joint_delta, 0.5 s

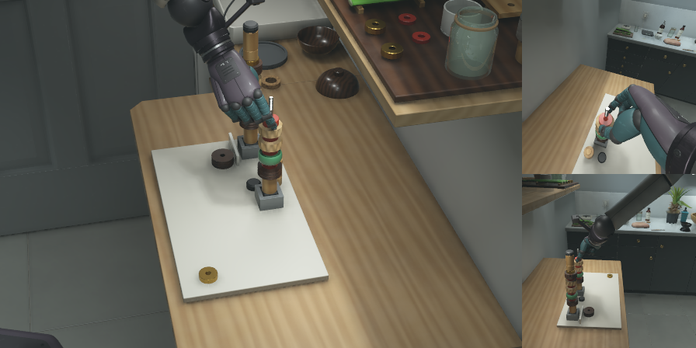R joints -38 43 -18 93 126 -35 -32, 646 142 206, 45 18 -87, 36 -93 0, 15, tips 15 24 124, 15 63 125, 7 45 64, -10 43 57, -21 41 52. Torso joints 767. Base. Camera 815 -1091 1061, -12 78 -62, 99 15 1

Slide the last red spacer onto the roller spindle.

R500502501499501500500502t500498500i500502500m500500500r500500500l500500500
